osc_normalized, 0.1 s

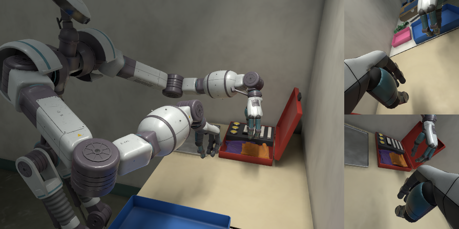R 624 108 181, 0 0 -100, 57 82 0, 20, tips 21 38 153, 30 78 155, 6 78 155. L 783 336 191, 2 -6 -100, -32 95 -6, 24, tips 21 -36 153, 30 -80 155, 6 -80 155. Base. Camera 848 -968 802, -31 87 -38, 94 33 0

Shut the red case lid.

[0.000, 0.000, 0.000, 0.000, 0.000, 0.000, 0.67, 0.000, 0.000, 0.000, 0.000, 0.000, 0.000, 0.000, 0.000, 0.000, 0.000, 0.000, 0.000, 0.000, 0.000, 0.000, 0.60, 0.000, 0.000, 0.000, 0.000, 0.000, 0.000, 0.000, 0.000, 0.000, -0.029, -0.061, 0.000]
